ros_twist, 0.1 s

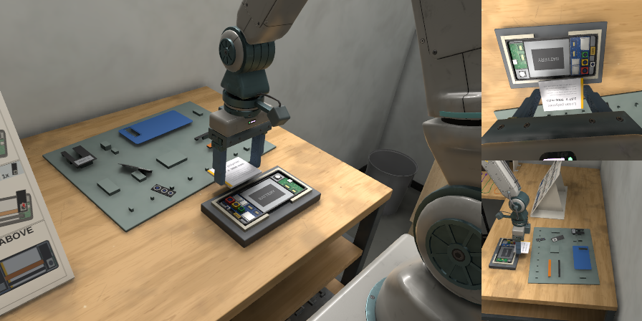R 457 -41 56, -3 2 -100, -2 100 2, 81. Camera 33 378 479, 59 -58 -56, -67 -74 7

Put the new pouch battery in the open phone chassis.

twist: {linear: {x: -0.178, y: -0.057, z: -0.016}, angular: {x: 0.06, y: 0.04, z: -0.08}}
gripper: {position: 0.079}
